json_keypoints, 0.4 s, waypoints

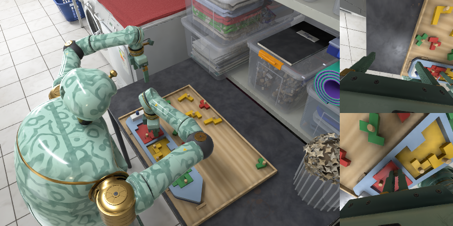R 408 102 62, 0 0 -100, -48 -88 0, 11. L 494 383 170, 0 0 -100, -1 -100 0, 110. Base. Camera 131 -607 1014, 30 60 -74, 85 -52 -7
{"right": {"points": [407.8, 101.5, 181.8, 415.0, 115.3, 61.8, 400.4, 88.6, 61.7]}, "left": {"points": [494.2, 383.4, 290.2, 493.7, 317.9, 170.5, 494.4, 447.9, 169.9]}, "base": [0.0, 0.0, 0.000]}

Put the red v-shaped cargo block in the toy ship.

{"right": {"points": [407.8, 100.8, 171.5, 412.6, 110.1, 51.5, 402.9, 92.3, 51.4]}, "left": {"points": [494.2, 383.3, 290.3, 493.7, 317.8, 170.6, 494.4, 447.8, 170.0]}, "base": [0.0, 0.2, 0.000]}
